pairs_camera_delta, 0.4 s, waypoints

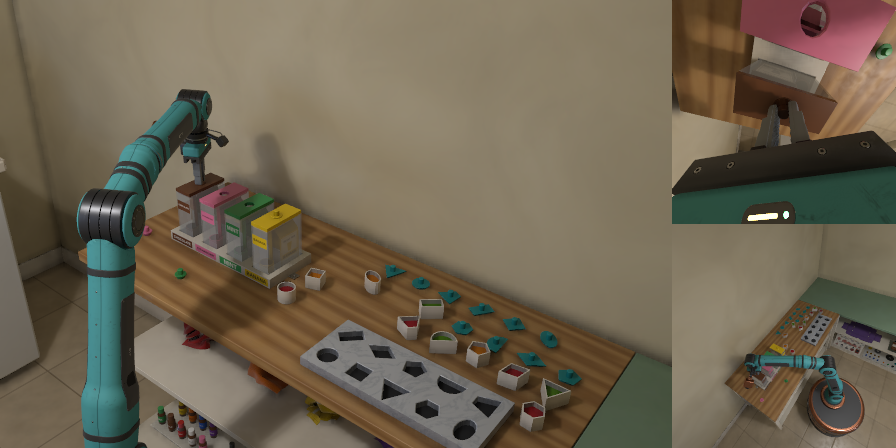R -393 -132 2057, -2 86 51, -15 50 -85, 15. Base. Camera 1103, 2 -87 -50

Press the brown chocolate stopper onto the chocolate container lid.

position x=+0 y=+1 z=+2 rotation rx=-0.5 ry=+0.0 rz=+0.1 grip=+10 | base forward=+0 left=+0 turn_left=+0.0
